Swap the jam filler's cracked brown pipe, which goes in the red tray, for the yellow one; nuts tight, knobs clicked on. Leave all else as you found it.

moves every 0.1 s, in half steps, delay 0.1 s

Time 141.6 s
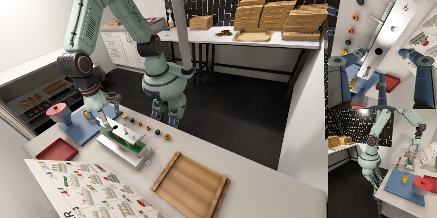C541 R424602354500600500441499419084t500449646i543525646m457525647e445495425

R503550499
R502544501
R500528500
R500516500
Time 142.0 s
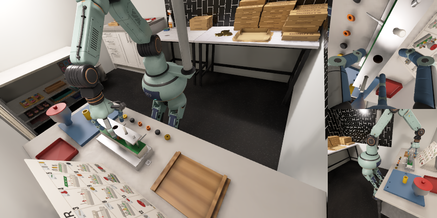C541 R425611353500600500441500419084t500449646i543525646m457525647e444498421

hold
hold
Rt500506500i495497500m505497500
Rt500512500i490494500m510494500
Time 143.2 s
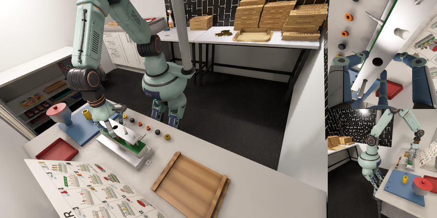C541 R424613353500600500441500419055t500459646i527519645m474519645e444499420

Rt500519496m507487497
Ri494486497m506486497
hold
R500498500i495485496m505485496
R500490500
R500480500
R500468500i496486497m504486497
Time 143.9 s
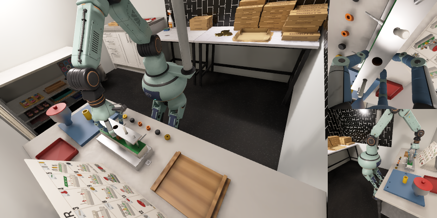C541 R424613353500600500441500419055t500457647i526518645m474518645e444499420

R499462502
R499456502
R500448500i497485497m503486497
R501444498
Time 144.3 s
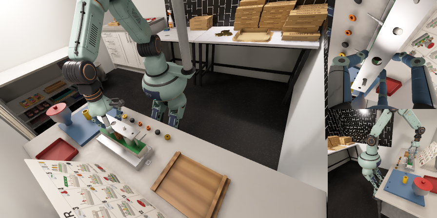C541 R424606353500600499441499419055t500457647i527517645m474517646e445496423

R503442499i498486497m502486497
R514438492
R531442483
R559466465i487492494m513491494
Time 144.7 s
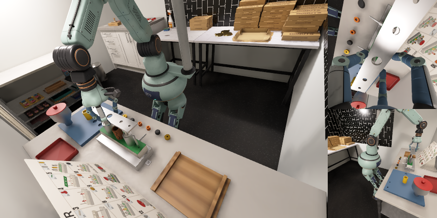C541 R426594353500600499441499419055t500456647i527517645m474517646e447493428

R583494451
R596506442
R598506441i492489497m508489496
R596506445i494487497m505489497
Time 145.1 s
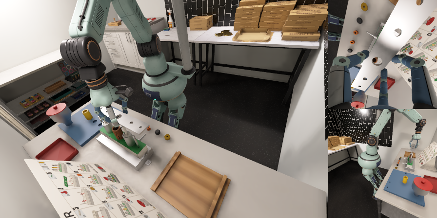C541 R442591343499600500441499419050t500458647i522519644m478518644e452495423

R596504445
R596504445i495486496m502489498
R595506444i492488495m504497498
R595514444t500495503i509504504m489508505
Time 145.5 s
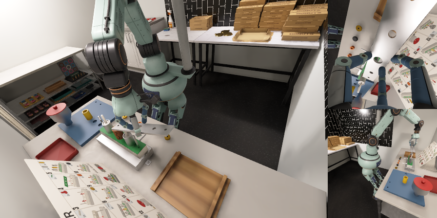C541 R463592331499600500441499419031t500472644i520512643m482508642e460502413

R595514444t500491504
R577512454
R537506480
hold
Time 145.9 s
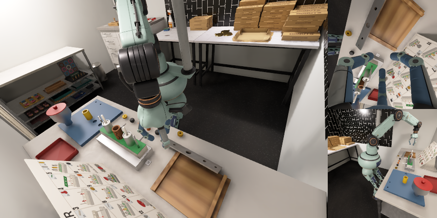C541 R483594319499600500441500419047t500468647i527515646m473515646e469512403

R497498501
hold
hold
R500500500
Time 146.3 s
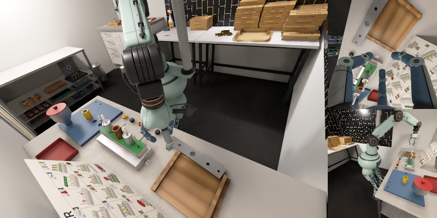C541 R484594319500600500441500419049t500467647i528516647m472516647e469513402

hold
hold
hold
hold
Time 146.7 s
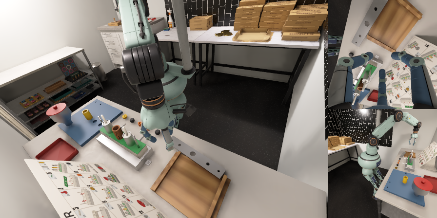C541 R484594319500600500441500419049t500467647i528516647m472516647e469513402

hold
hold
hold
hold
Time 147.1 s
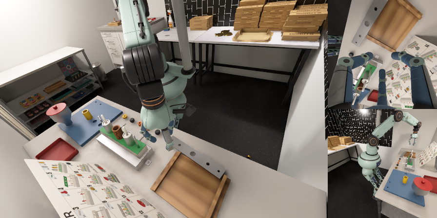C541 R484594319500600500441500419049t500467647i528516647m472516647e469513402

hold
hold
hold
hold
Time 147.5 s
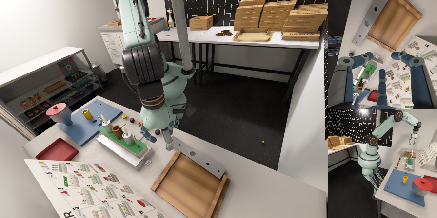C541 R484594319500600500441500419049t500467647i528516647m472516647e469513402

hold
hold
hold
hold
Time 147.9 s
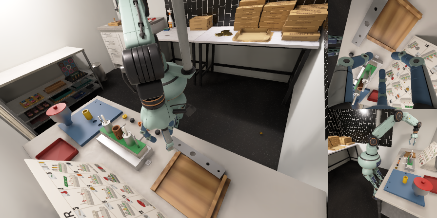C541 R484594319500600500441500419049t500467647i528516647m472516647e469513402

hold
hold
hold
hold
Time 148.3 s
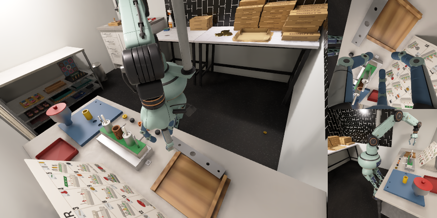C541 R484594319500600500441500419049t500467647i528516647m472516647e469513402

hold
R501498514500502500500t500490500i509506500m491506500
R503496532500506500500t500482500i515509500m485509500
R505492556500512500500
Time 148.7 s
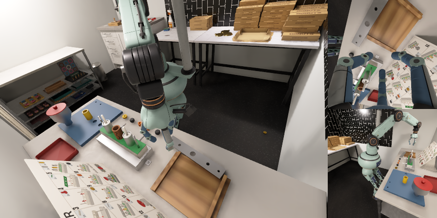C541 R484594320500600500441500419053t500465647i530517647m470517647e469512403

R506490577500516500500
R505490591500518500500
R507488596502520501500
R508488602503520499500
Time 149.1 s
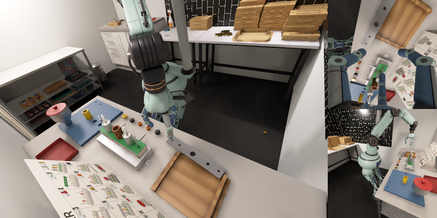C541 R485593335500600499432499426083t500450647i543525647m457525647e468500415

R508488599501518498500
R508488599500520500500
R509488600502520501500
R508488599503520499500
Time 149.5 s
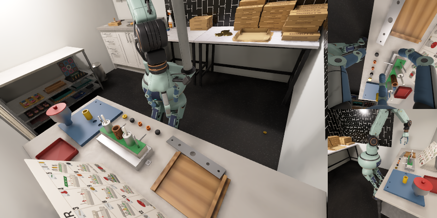C541 R486590357500600499422499438084t500450647i543525647m457525647e465488432

R507488596503520499500
R507488592503518499500
R506490582503516499500
R505492560502512501500
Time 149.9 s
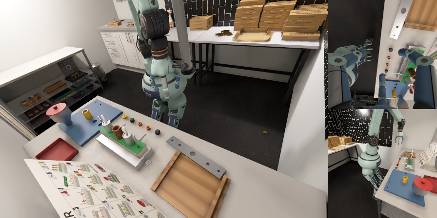C541 R488588378500600499414500450084t500449647i543525647m457525647e462482449

R504496537502508501500
R502498517
hold
R500500500
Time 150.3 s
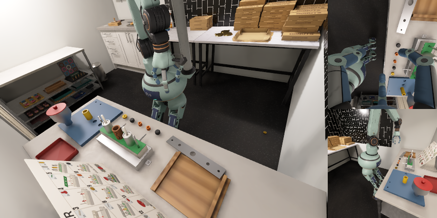C541 R489587388500600500410499456084t500449647i543525647m457525647e460480456

hold
hold
hold
R505506487500498500500
R511514469500496500500
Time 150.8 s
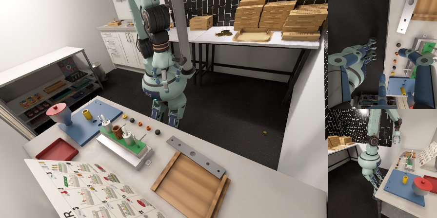C541 R489587388500600500410500456084t500449647i543525647m457525647e460480456

R518524448499492502500
R523532432496488502500
R527540421496486502500
R529542413496486502500
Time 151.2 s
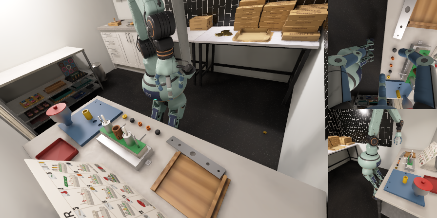C541 R492592378499600499413499451084t500449647i543525647m457525647e464483445

R530544411496486502500
R530544411496486502500
R530544411496486502500
R530544411496484502500
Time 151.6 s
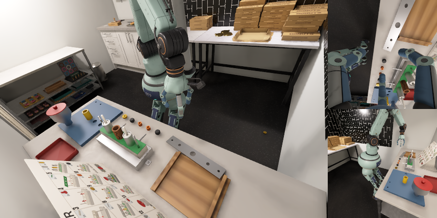C541 R499601359497600498419496442084t500449647i543525647m457525647e472492427

R529544413496484502500
R527548416495484504500
R524562426496486502500
R521574440496490502500
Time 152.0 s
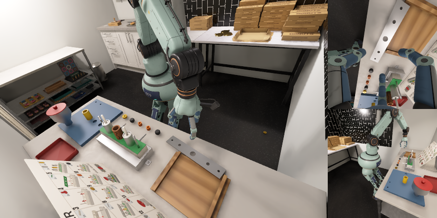C541 R505611340494600496426493433084t500449647i543525647m457525647e479505411

R513582461
R508582479
R502562492
R501538498
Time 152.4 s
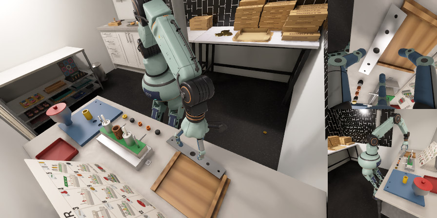C541 R508628330493600495429491430084t500449647i543525647m457525647e484518400

R499520502
hold
hold
hold
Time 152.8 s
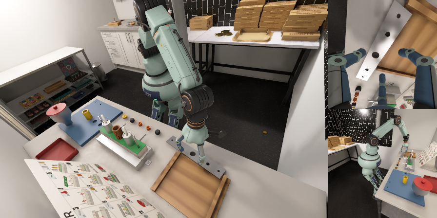C541 R508633330493600494429491430084t500449647i543525647m457525647e484521399

hold
R499512502
R496526502
R496536502
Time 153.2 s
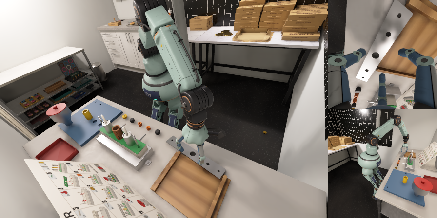C541 R508635331493600494429491430084t500449647i543525647m457525647e484521398

R496538502
R499534502
R500524500
R500514500
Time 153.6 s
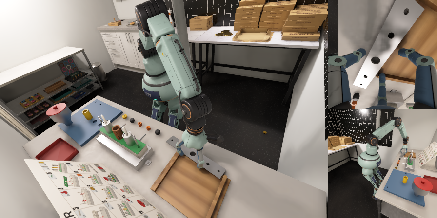C541 R507642331493600494429491430084t500449647i543525647m457525647e485525396

hold
R500500500
hold
R500500500
R500504500
R500510500
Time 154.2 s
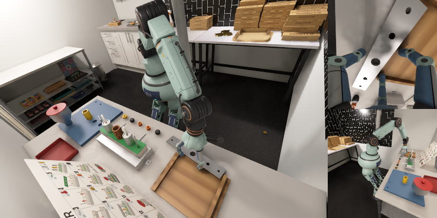C541 R507644331493600494429491430084t500449647i543525647m457525647e485526396

R500512500
hold
R499500502i501501500
hold
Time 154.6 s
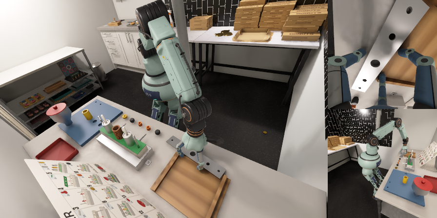C541 R507645331494600493429491430084t500450647i543525647m457525647e485527395

R500500500i501501500m499500500
hold
Rm498501500
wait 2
Ri501500500
R500502500t500509500i492495500m508495500
Rt500512500i490494500m510494500
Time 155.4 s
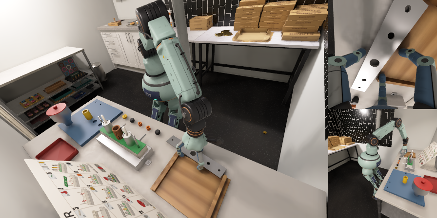C541 R507645331493600494429491430085t500449647i543525647m457525647e485527395

Rt500512500i490494500m510494500
Rt500499500i490494500m510494500
Ri491494500m505497500
Ri495497500m505497500
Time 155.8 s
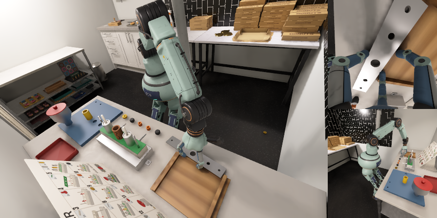C541 R508645331493600493429491430068t500456647i537521647m466520647e485527395

Ri495497500m504497500
Rt500503499i497498499m503498499
Rt500510498i489494497m510494497
Rt500516497i482490494m518490494
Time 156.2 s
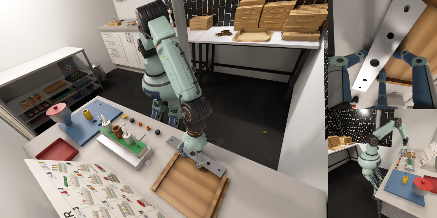C541 R507645331493600493429491430063t500454647i533519647m469518647e485527395

Rt500513498i486492495m514491495
Rt500508499i495496499m506494498
Rt500505499i504498501m496497500
Ri505498502m495497501
Ri505498501m495496501
R500500500
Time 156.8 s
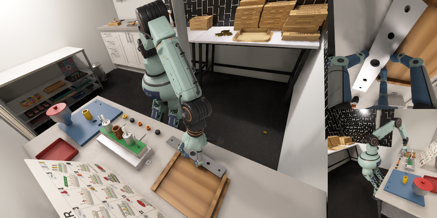C541 R508645331493600494429491430050t500457646i523516645m478517645e485527395

R500496500t500505499i502499500m499497500
R498494499t500507499i498497500m502496499
R498494499t500506500m503496499
R500492500t500506500i495497499m504496499
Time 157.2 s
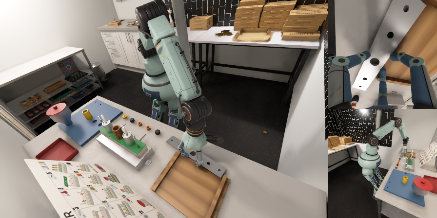C541 R507644331493600494429491430046t500462645i524514645m477515645e485526395

R500490500t500506500i495497499m505496499
R500492500t500507499i496497499m503498499
Rt500501501i508504502m492505502
hold
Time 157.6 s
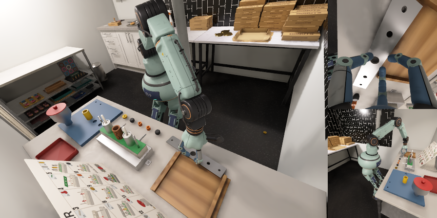C541 R507642331493600494429491430034t500469645i519511644m481511644e485525396

hold
Rm496502501
hold
R500498500
hold
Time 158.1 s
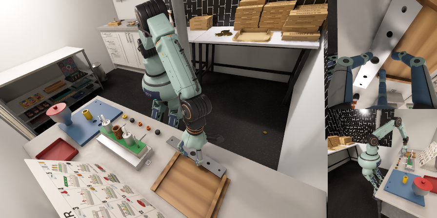C541 R507642331493600494429491430049t500467647i528516646m472517646e485525396

R502498501
hold
hold
hold
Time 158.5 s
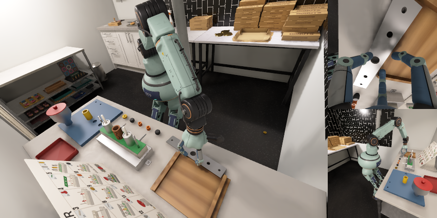C541 R508642331493600494429491430050t500467647i528516646m472517646e485525396

hold
R504486498500502500500t500491500i508505500m492504500
R508476498498506499500
R514482496498522496500m493504500
R517494494497538494500
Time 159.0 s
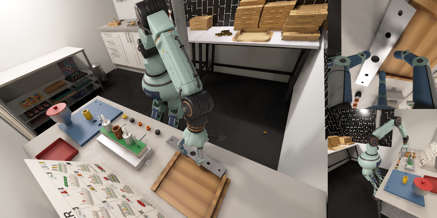C541 R509639331494600493427491433064t500459647i535520646m466520647e485524397

R521502491495546493500
R523504492495546493500
R522504494495542493500
R517504494496534495500
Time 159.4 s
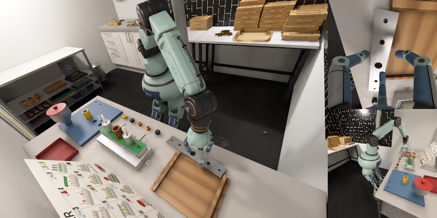C541 R513639329497600492408494461068t500458647i536521646m464521646e486524397

R511502497497518498500
hold
R500500500500500500500
hold
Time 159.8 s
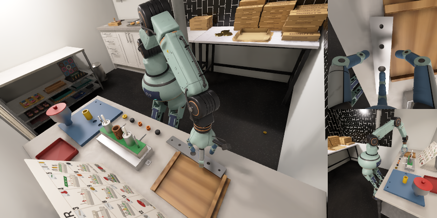C541 R515639328497599490404495472068t500458647i536521646m464521646e487525397

hold
R500510500
R499520502500502500500
R500524500
